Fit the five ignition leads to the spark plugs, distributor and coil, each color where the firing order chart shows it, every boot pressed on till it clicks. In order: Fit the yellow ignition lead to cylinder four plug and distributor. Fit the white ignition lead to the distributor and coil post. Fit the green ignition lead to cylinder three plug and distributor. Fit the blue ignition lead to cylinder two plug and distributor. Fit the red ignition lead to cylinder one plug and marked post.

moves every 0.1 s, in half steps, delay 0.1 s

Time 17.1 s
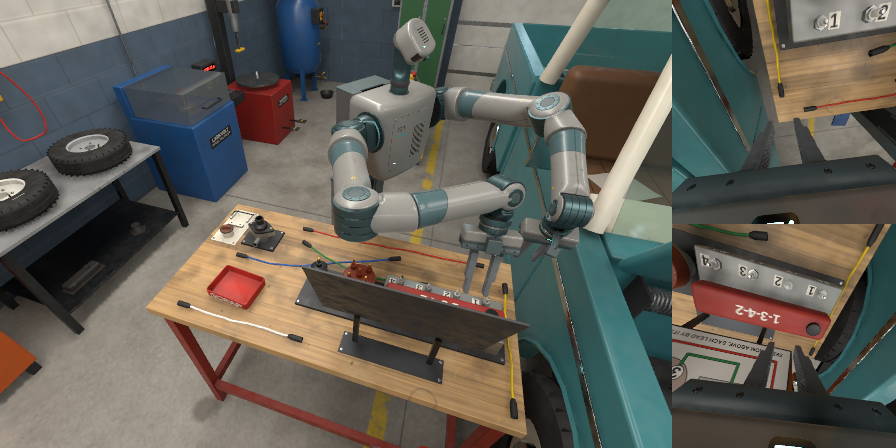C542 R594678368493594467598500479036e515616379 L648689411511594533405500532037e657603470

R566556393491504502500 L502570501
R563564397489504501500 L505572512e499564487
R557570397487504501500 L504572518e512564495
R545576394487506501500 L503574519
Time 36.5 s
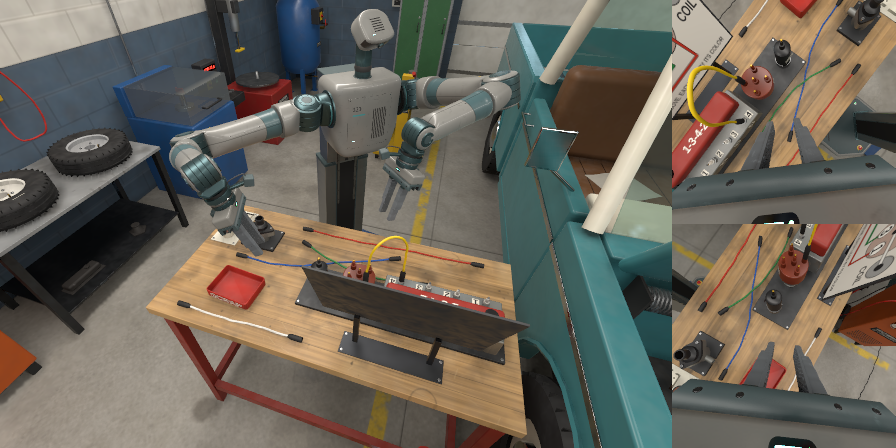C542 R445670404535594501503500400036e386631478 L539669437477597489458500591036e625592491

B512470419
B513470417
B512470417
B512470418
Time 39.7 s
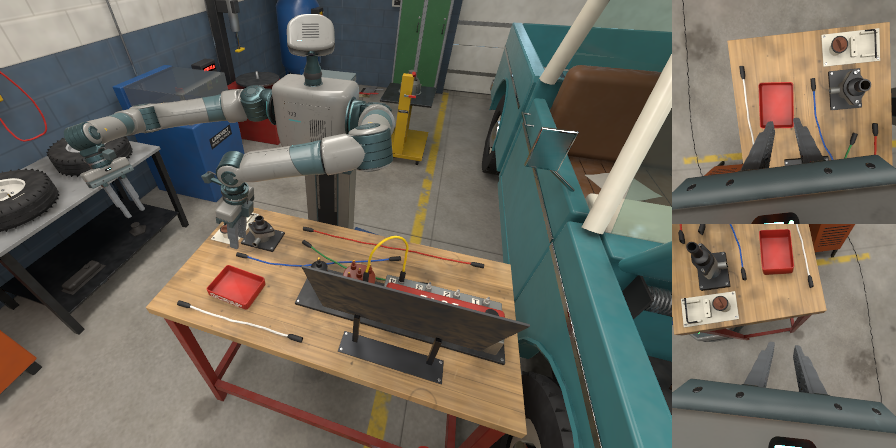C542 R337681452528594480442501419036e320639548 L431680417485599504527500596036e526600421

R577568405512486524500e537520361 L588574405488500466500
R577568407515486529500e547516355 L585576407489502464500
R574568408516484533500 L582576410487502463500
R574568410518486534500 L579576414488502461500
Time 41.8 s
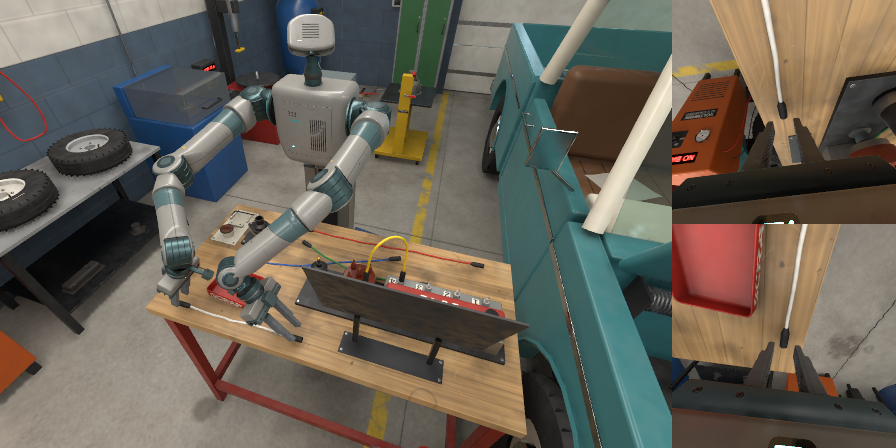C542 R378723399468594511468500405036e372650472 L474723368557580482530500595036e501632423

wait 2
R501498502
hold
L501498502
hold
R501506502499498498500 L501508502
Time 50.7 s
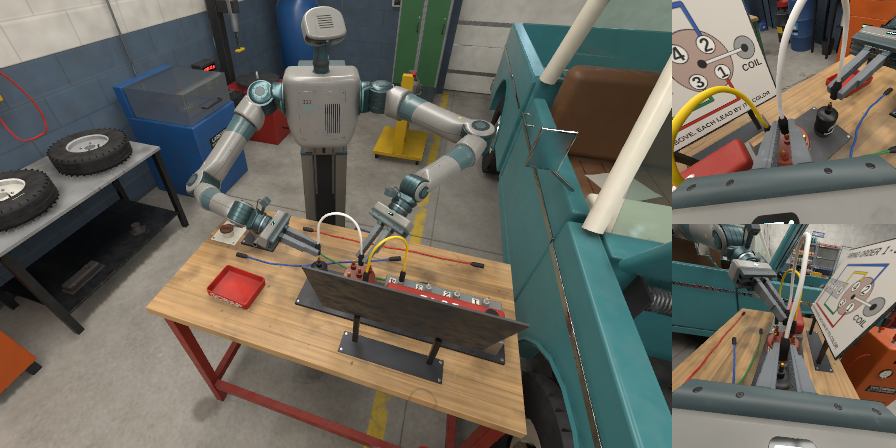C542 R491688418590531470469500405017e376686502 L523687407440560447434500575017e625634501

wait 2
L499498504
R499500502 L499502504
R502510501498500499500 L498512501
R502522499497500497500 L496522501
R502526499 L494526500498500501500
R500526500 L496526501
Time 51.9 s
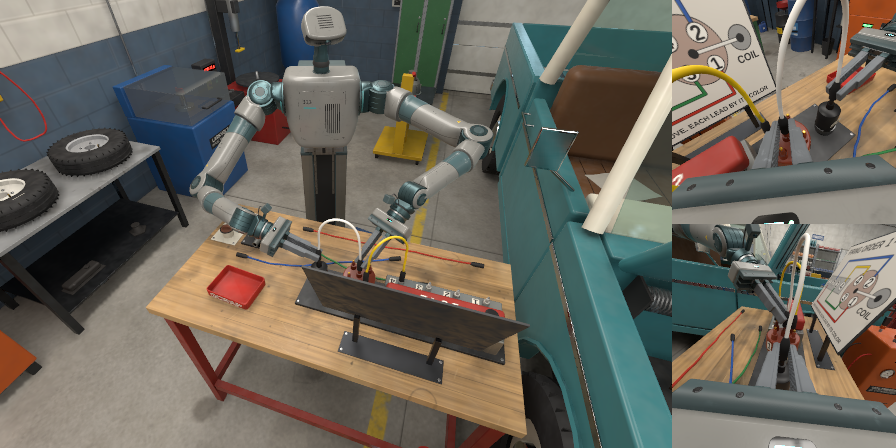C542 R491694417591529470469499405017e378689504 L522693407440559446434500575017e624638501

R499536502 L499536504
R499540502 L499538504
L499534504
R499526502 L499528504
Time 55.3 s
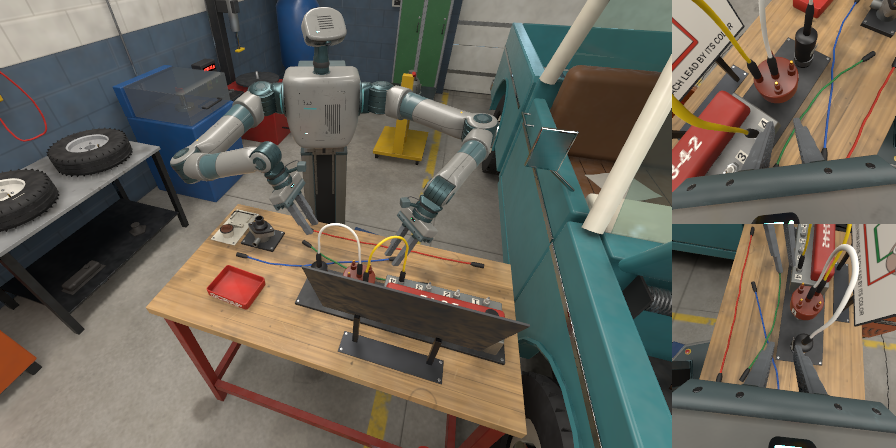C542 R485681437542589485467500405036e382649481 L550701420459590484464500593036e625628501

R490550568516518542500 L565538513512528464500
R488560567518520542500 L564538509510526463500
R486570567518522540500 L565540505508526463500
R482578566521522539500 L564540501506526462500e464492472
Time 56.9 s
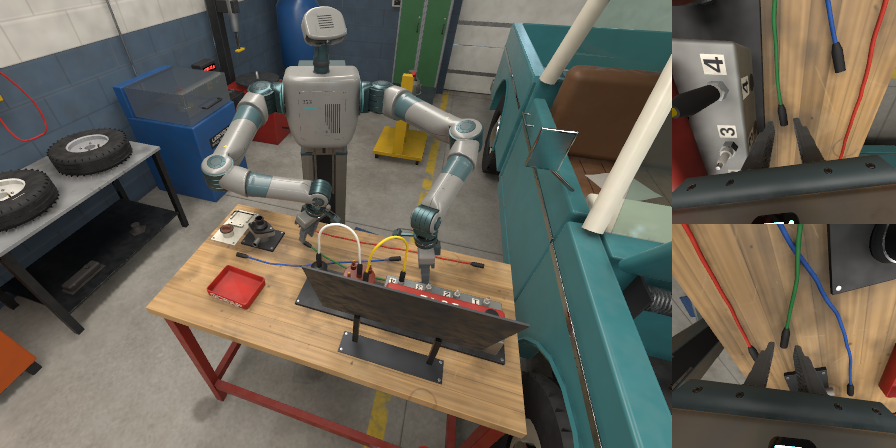C542 R475724468476595521433500426036e408650472 L580724418517598498514500599036e610628489

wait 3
R498498501 L498496501
hold
hold
R497516503 L498514501
R497534503 L495532503
R497548505498498499500 L497546503
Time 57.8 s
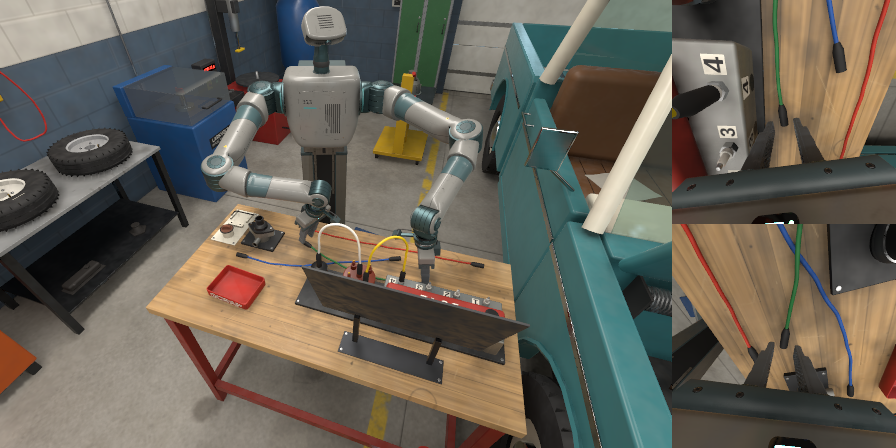C542 R475725468476595521433500426036e408650472 L580725418517598498514500599036e610628489

R497546503 L498546501
R497532503 L498532501
hold
hold
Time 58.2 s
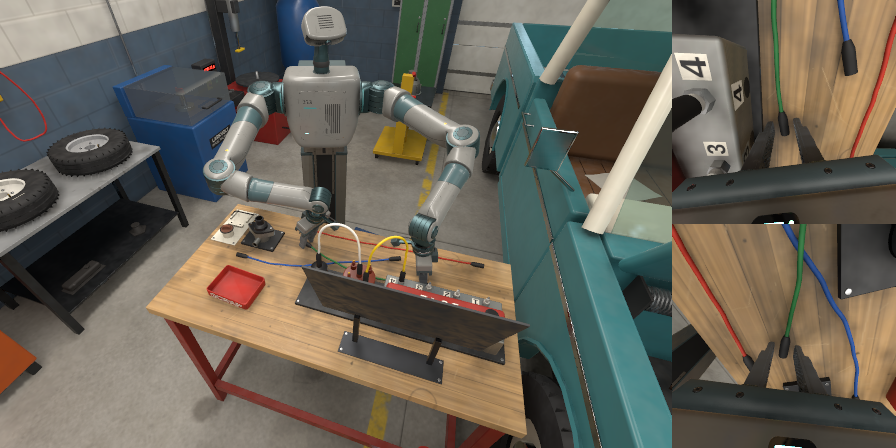C542 R475732469476595520434499425036e408654473 L579732418517598498514500599036e608633488

R499500502
R499500502501500498464 L499496504500500500464
hold
R498498501
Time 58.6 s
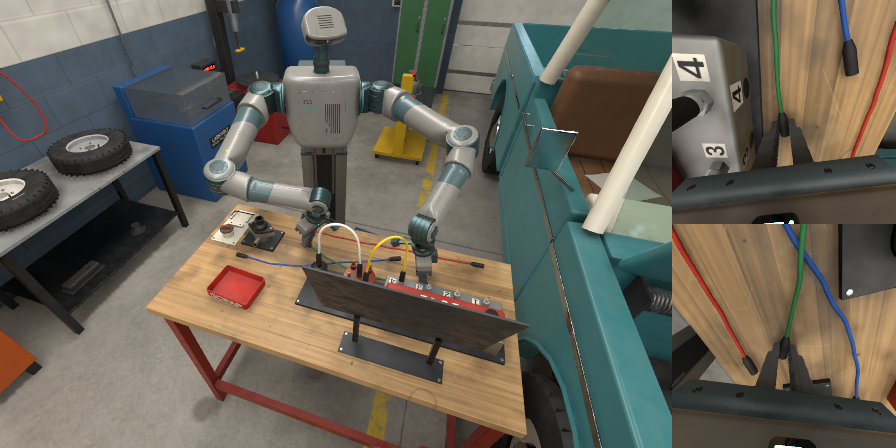C542 R475732469477595520434499425017e408655473 L579732418517598498514500599018e608633488

R498500501500500500500 L499498502
R498496499 L499494502
R501482498497502497500 L501476502499500504500
R505468495492504492500 L503454505501500511500
R513460491484510483500 L506444508502494523500
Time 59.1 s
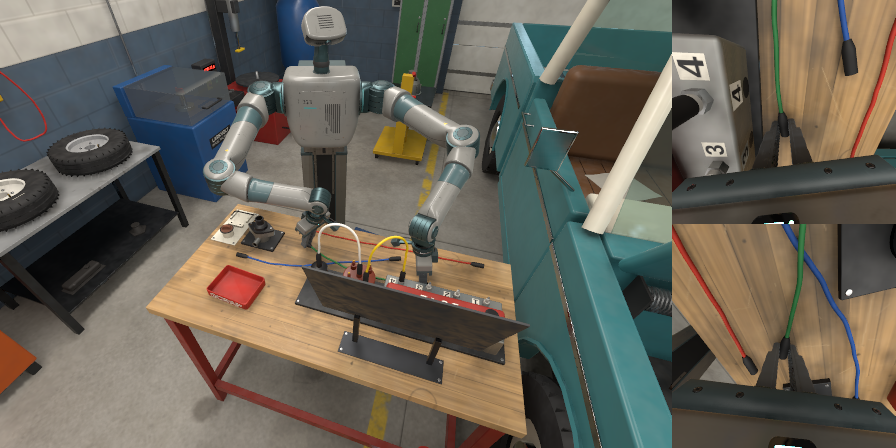C542 R475732468477595520434500425017e408655473 L580732418517599498514500599017e609633488

R520462489477516477500 L508444510504490532500
R525466484472522472500 L510452511504482540500
R530468479468524471500 L507456506503480542500
R535468476468524471500 L505460503503476544500
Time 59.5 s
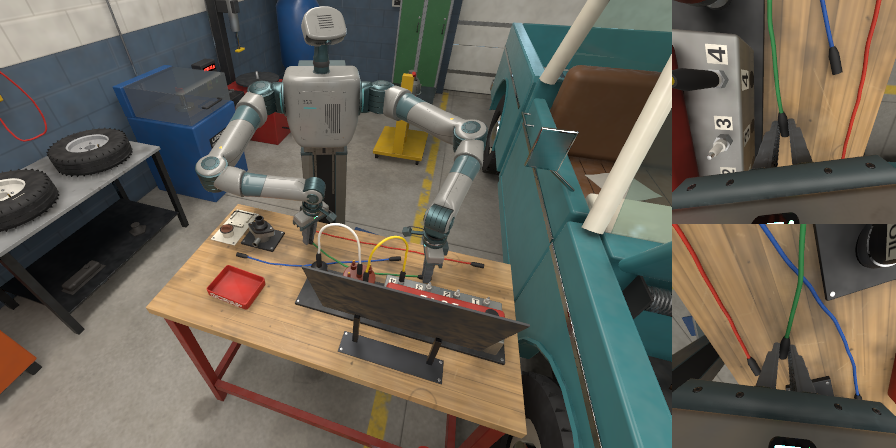C542 R478726466489599511428499430017e402652474 L581723419502600500509500600017e616630493

R540466474466524472500 L503460503501476544500
R545464471466524474500 L504460499499476543500
R550462470466526474500 L503460497497476543500
R552460466463526476500 L500462492495476542500
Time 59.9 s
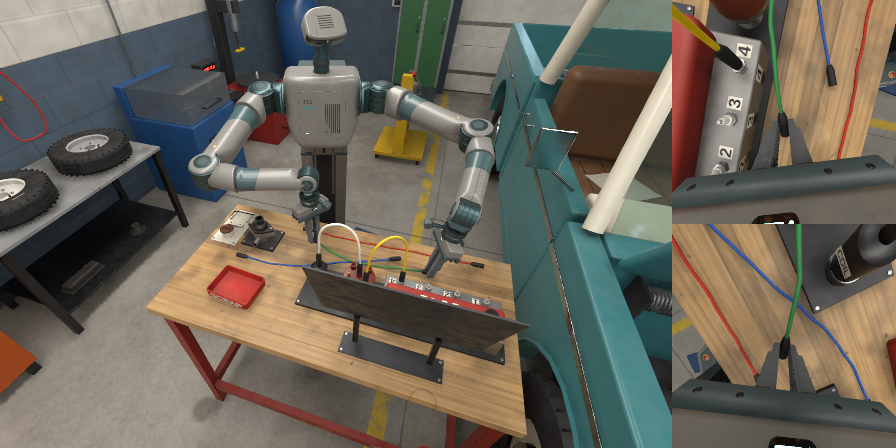C542 R484721462505600493419499441017e396652476 L582717419477597499496500600017e623632500

R555458463463526478500 L499462487494474544500e528518528
R558454460460524479500 L496462484492474544500e527520530
R562452454460524479500 L494460482491474543500
R565450451460524481500 L493460480489476542500
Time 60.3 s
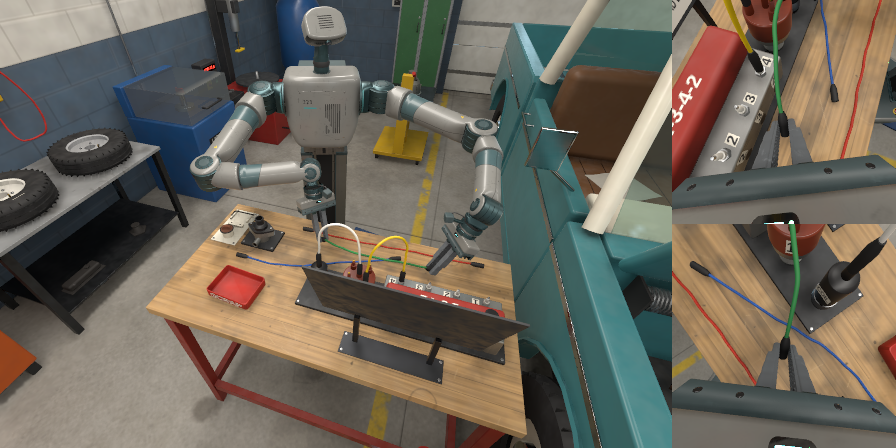C542 R492715457514596474412499452017e399653475 L582712418458590493483500599017e629635506

R566448447459524483500 L492460477487476542500
R567446441459524485500e573502484 L491462473487476542500
R567446437458526487500e579500484 L491464471485474541500
R568446433458526487500e587500486 L489464470483474541500
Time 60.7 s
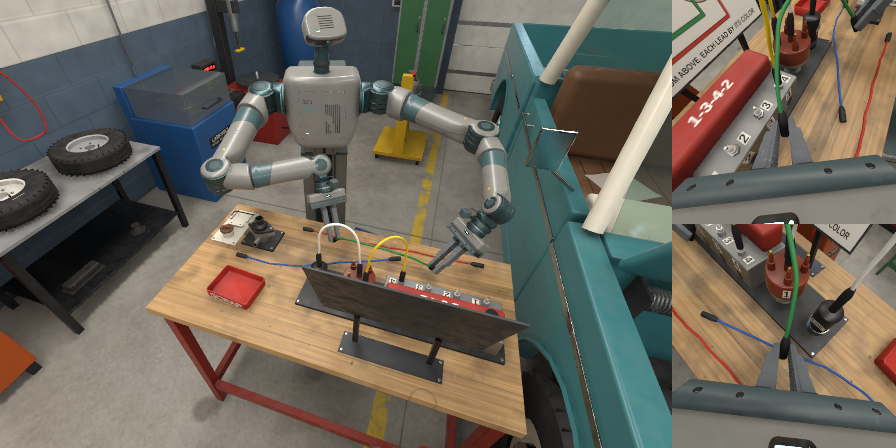C542 R503707448518585451406500465016e408654473 L581706414439577480470500595017e634639512

R567448429458526489500e590496487 L489464470483474541500
R565448426457524491500e595472484 L487464470481474538500
R562448422456524492500e600448483 L487466470479476538500
R559452420456524494500e604428484 L487470470478476537500
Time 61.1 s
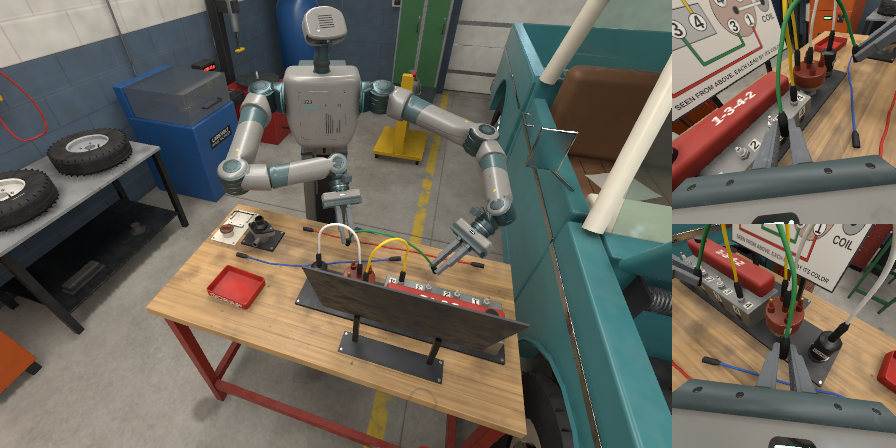C542 R516698435514568428402500481016e423653471 L580700408427557463455500589017e637645517

R552454421455524496500e612422491 L487472470476476537500
R547460424455524496500e616426498 L486476474476474537500
R541466426457524499500e616436506 L486480474474474534500
R531474432465520499500e605450512 L484486475478478529500
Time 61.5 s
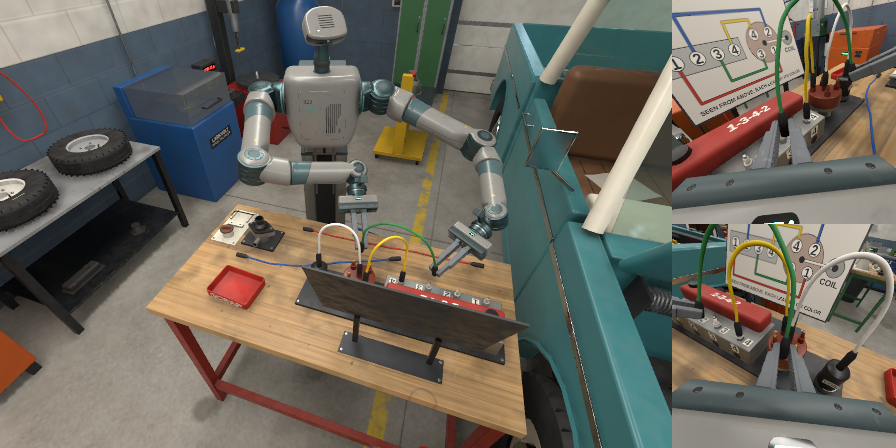C542 R525691422504548412400500495016e440641469 L578696402423535446443500582017e638654522

R522482442473516501500e590462514 L481492476482484522500
R512488462484510500500e555476511 L484496483
Re531486506 L488500491495494505500
L494496498
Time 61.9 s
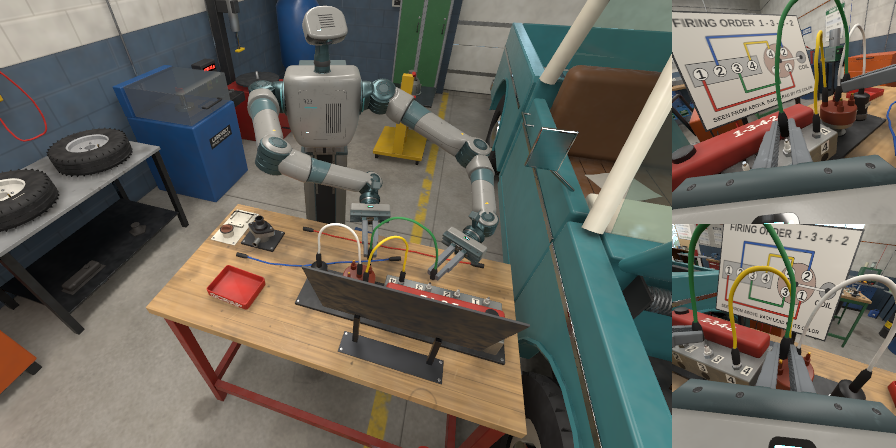C542 R530688412495533406400500505016e455633471 L576694399425519436435500576017e636663525

hold
hold
R498498501
R498500501 L498498501
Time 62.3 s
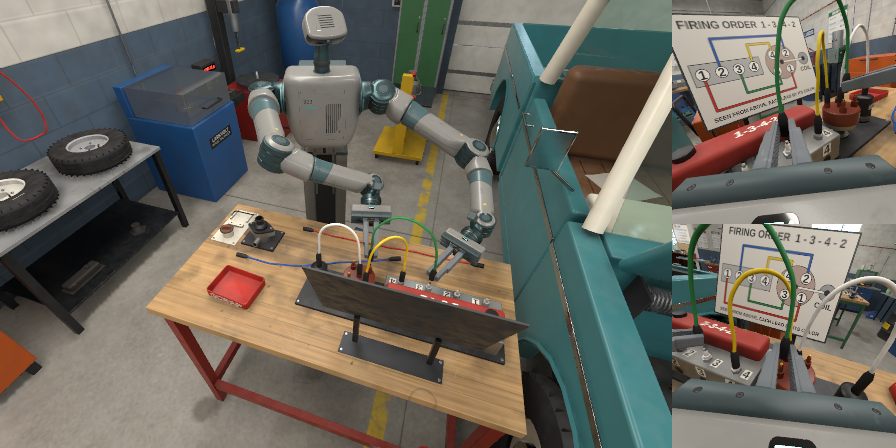C542 R531688411494531405400500506016e456632471 L575695398426517434434500575017e636664525

R498512501504500501500 L496506501499500504500
R498522501508500502500e508500502 L496516501
R498528499e512498503 L495524503497500503500
R498526499e514496504 L498526501
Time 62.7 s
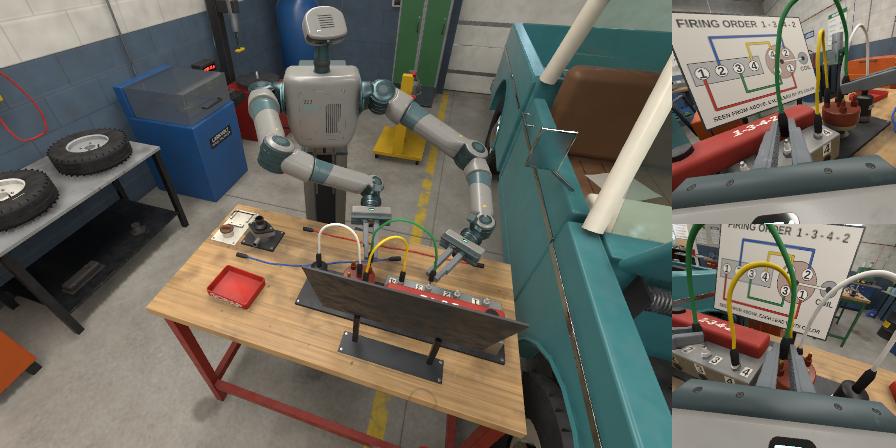C542 R531690411494533406400499506016e457633471 L575696398426516435434500575017e636666525

R498526501e515500504 L497524503
R497526503e512512503 L498522501
R497528503 L497526503
R497530503502500501500 L497530503
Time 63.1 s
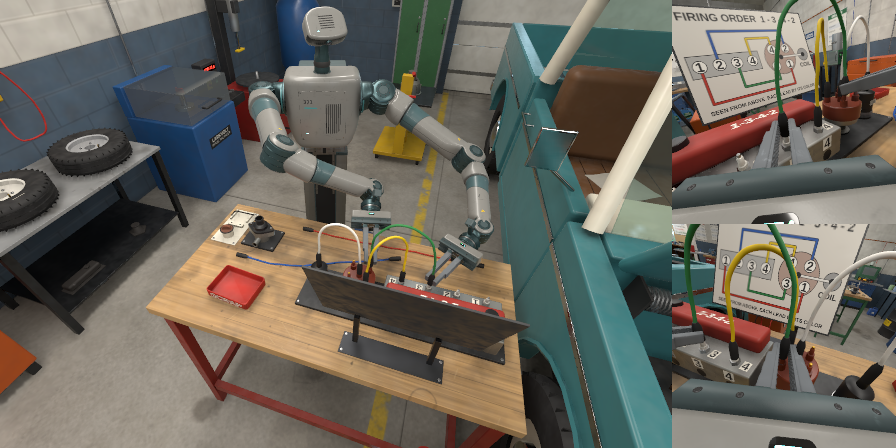C542 R531694410494534406400499506016e459632472 L575700398426515434434500575017e634669525

R498532501 L497532503
R498536501 L497538503502500501500
R498534501 L497532503
R498526501 L498528501
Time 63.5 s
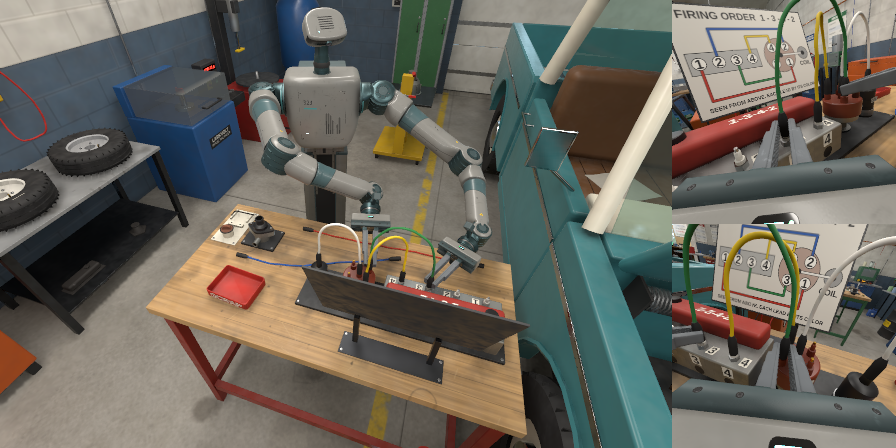C542 R531698410494533406400499506017e459635472 L575703398426513434433500575017e632673524

R498510501 L498508501
R498498501506500500500 L498494501
R498494501 L497492503
hold
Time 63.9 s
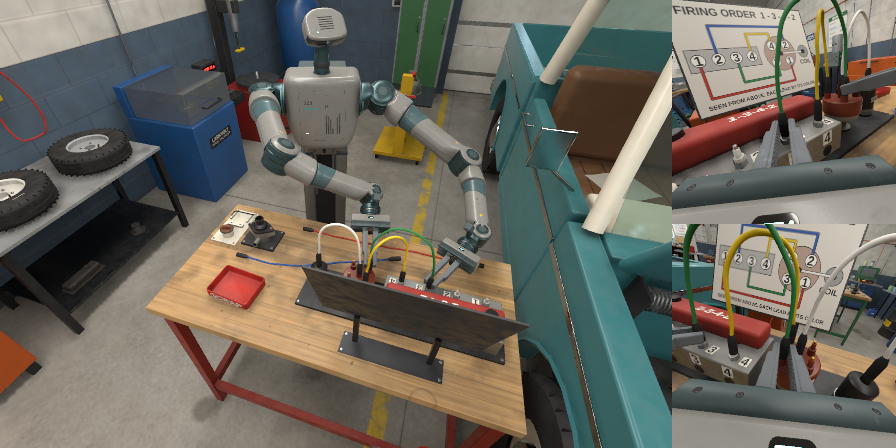C542 R531698410494534406400499506016e459636472 L575704398426514434433499575017e632673524

R498496501 L499494504
R498500501 L499496504
L497498503
hold
R498500501
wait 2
R498500501500500500512 L497498503500500500512
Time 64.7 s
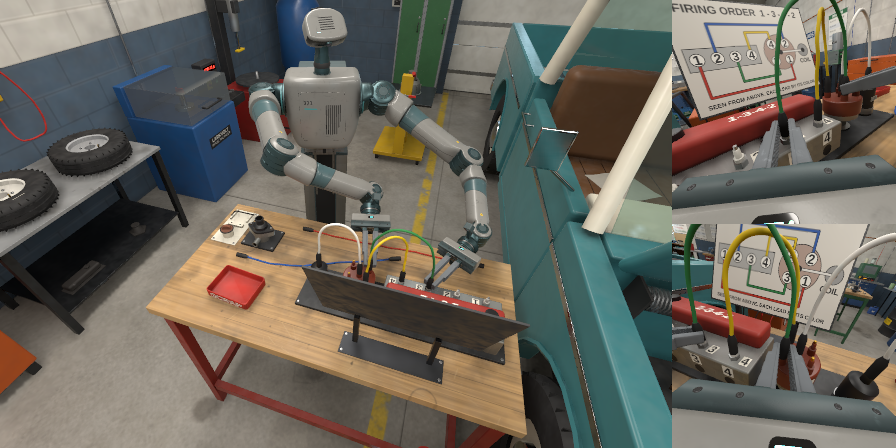C542 R530698410494535406400499506016e459635472 L575704398426515434433500575017e633672524

hold
hold
L499496502
R500494516 L510494511
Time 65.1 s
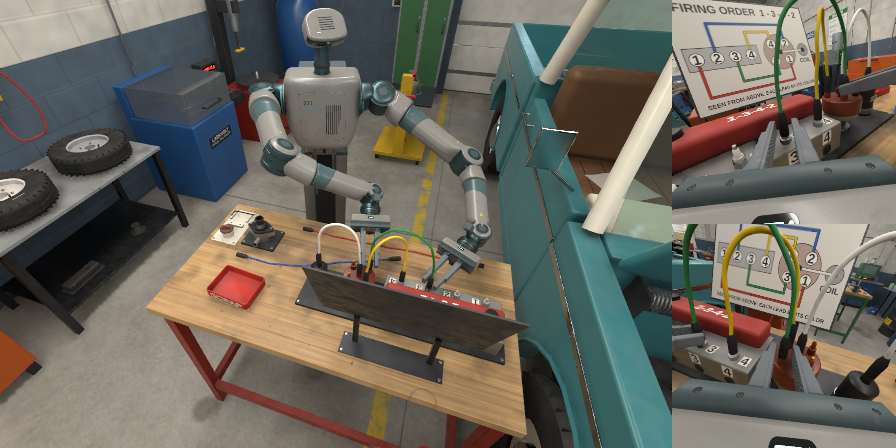C542 R530698410494535406400499506028e459635472 L575704398426515434433499575029e633672525

R502488540 L526492528
R491482558506498500500 L535494540504502493500
R472480565519494499500 L526496548513504483500
R450480557532488498500 L510500546522508473500
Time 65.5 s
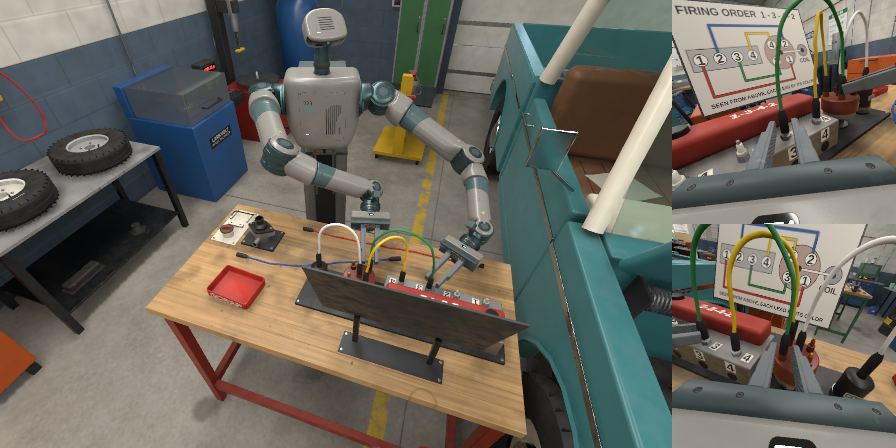C542 R531697415495536407400499505028e459635472 L578704401426516434434499575029e635671528

R438484547538482498500 L495502540525510467500
R428490539540476498500e374446485 L488506536528514466500e513442489
R424492536539472500500 L489508534526514466500e509420473
R420496535539470502500 L491510535526516464500e503420468
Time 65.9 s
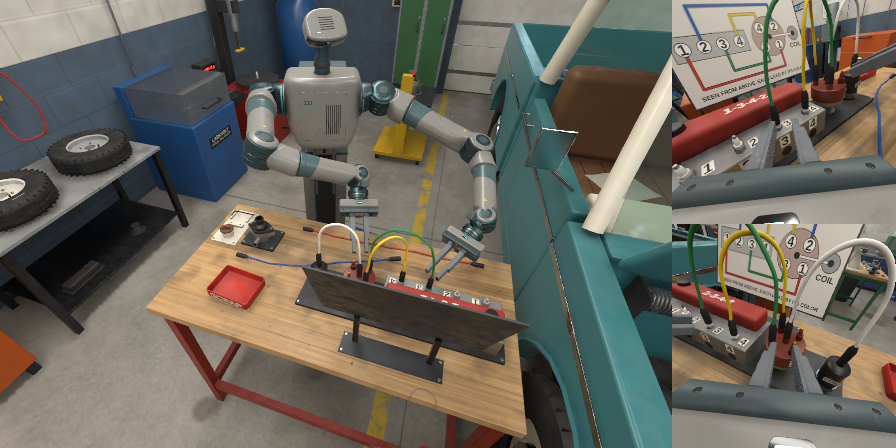C542 R524695422501550413400499498028e443627468 L579704407427532440437500577029e641659529

R414498535538468504500 L491508535524516463500e499416465
R406500535538468506500 L488510538524516463500
R399504535537468508500 L486510538524516463500
R396506534537468510500 L484510537524516463500
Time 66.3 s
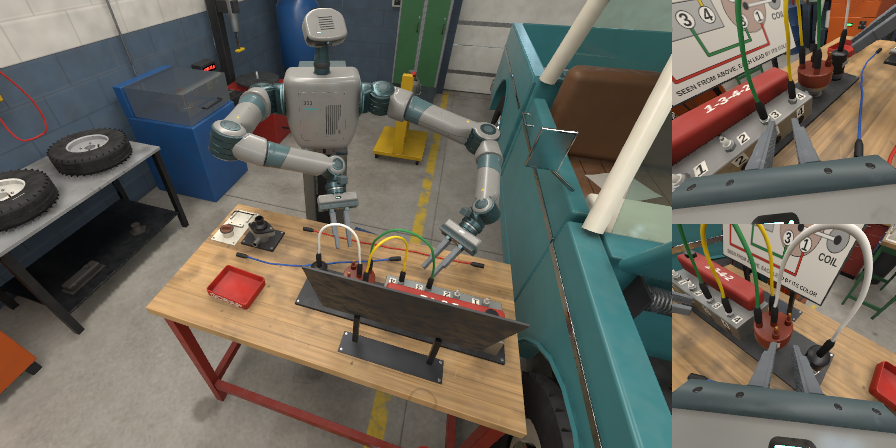C542 R509695428515569429402499479028e419619469 L577706413432557454445500583029e642646525

R392510533536468512500e372460538 L484510537522516463500
R388512532536468512500e383460543 L486512538521516460500
R386514532536468514500e395464544 L488512538521516460500
R383516533533468515508e401470546 L486512538519516460508
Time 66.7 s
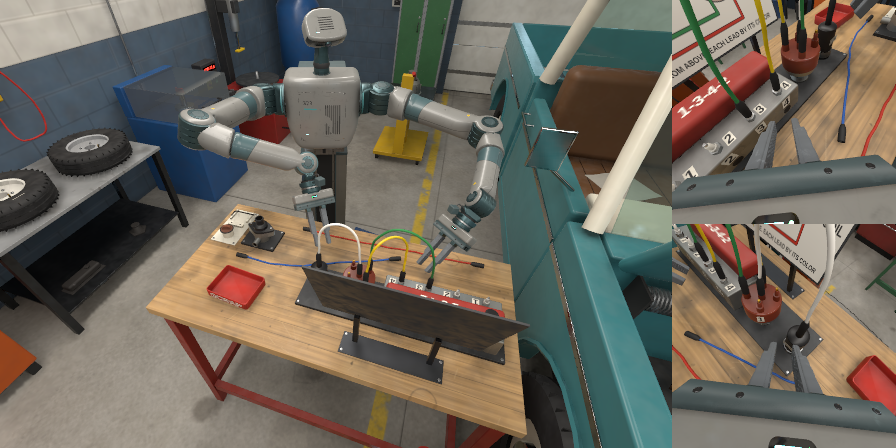C542 R491697433521583448408499462028e397612474 L575709419442575468452500588029e640638519

R382520532533470517500e414478543 L485512540519516460500
R380524530532470519500e428486539 L485512540517516459500
R380526530532470521500e437494535 L485510540517516459500
R382526530531468523500e451500528 L483512541517516459500
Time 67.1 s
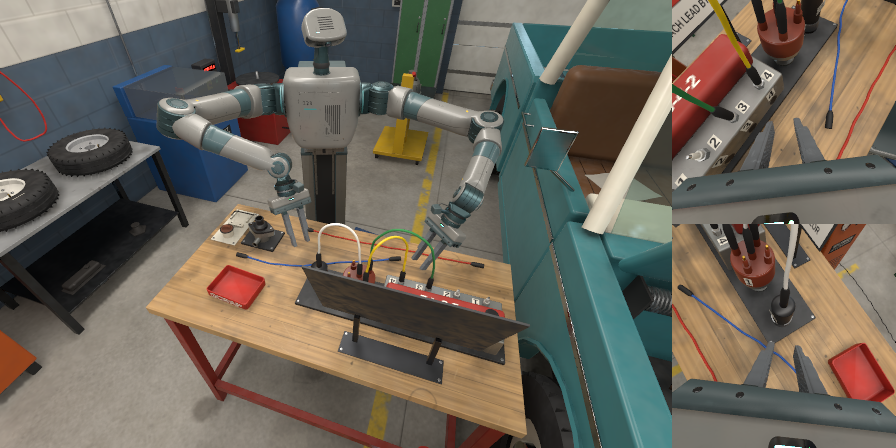C542 R472700438520592467416499446036e382608482 L573711425458589482460500592037e635631513

R385526529529468522500e458504524 L483512541516516457500
R386528530529468524500e471506517 L482512543514516456500
R388528530528468526500 L482512543514516456500
R390528531526468528500 L480512542512516456500
